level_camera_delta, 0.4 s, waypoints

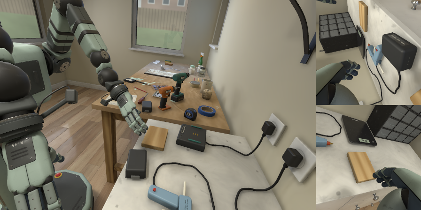R -153 277 181, 16 97 21, 46 11 -88, 81, tips 13 -23 97, 18 101 97, 4 102 98, -10 102 95. L -28 296 445, 73 68 9, -16 4 99, 81, tips 13 28 92, 17 -110 90, 3 -107 93, -11 -108 90. Camera 416, 4 44 89, 100 -10 0

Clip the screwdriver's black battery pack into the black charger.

R500500500t499499499i500500499m500500500r500500500 L467510430511507487500t500499501i500503502m500500500r500500500
